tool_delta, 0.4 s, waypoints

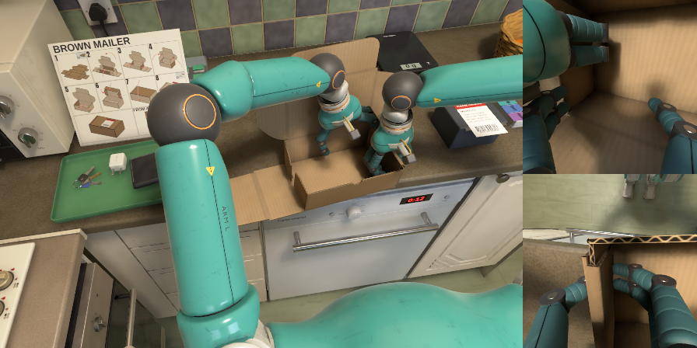R 263 655 519, 10 100 1, -96 10 -27, 9, tips 0 -15 142, 12 11 143, -12 12 143. L 178 601 569, 35 92 17, -90 38 -22, 109, tips 0 62 146, 12 -65 146, -12 -63 146. Base. Camera 1617, -4 79 62, 100 5 0

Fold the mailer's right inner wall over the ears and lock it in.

R499500502500500500530t500490502i500521504m500521504 L501508509494501500484t500500499i500524503m500516502 B500500500
